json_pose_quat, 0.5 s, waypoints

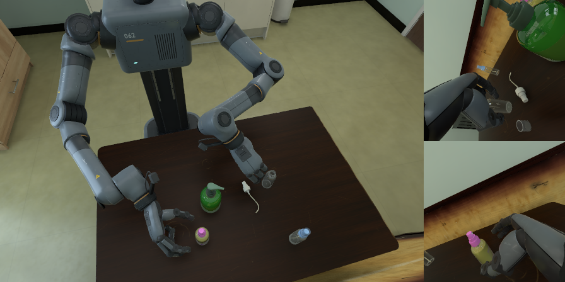R 754 17 61, 28 82 -50, 94 -33 -1, 70, tips 17 3 124, 27 89 125, 6 90 125, -13 41 67. L 615 265 77, 0 51 -86, -97 -22 -13, 19, tips 17 -22 123, 26 -71 125, 6 -44 75, -13 -40 66. Camera 900 50 766, -52 12 -84, 21 98 1
{"right": {"position": [0.754, 0.017, 0.061], "rotation": [0.290, -0.708, -0.501, -0.405], "gripper": 0.070, "thumb": [0.017, 0.003, 0.124], "index": [0.027, 0.089, 0.125], "middle": [0.006, 0.090, 0.125], "ring": [-0.013, 0.041, 0.067]}, "left": {"position": [0.615, 0.265, 0.077], "rotation": [0.209, -0.764, 0.589, 0.163], "gripper": 0.019, "thumb": [0.017, -0.022, 0.123], "index": [0.026, -0.071, 0.125], "middle": [0.006, -0.044, 0.075], "ring": [-0.013, -0.040, 0.066]}}

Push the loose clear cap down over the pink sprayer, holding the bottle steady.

{"right": {"position": [0.754, 0.017, 0.060], "thumb": [0.017, 0.004, 0.123], "index": [0.027, 0.090, 0.125], "ring": [-0.013, 0.041, 0.066]}, "left": {"position": [0.579, 0.266, 0.054], "rotation": [0.158, -0.793, 0.573, 0.136], "middle": [0.006, -0.044, 0.074]}}
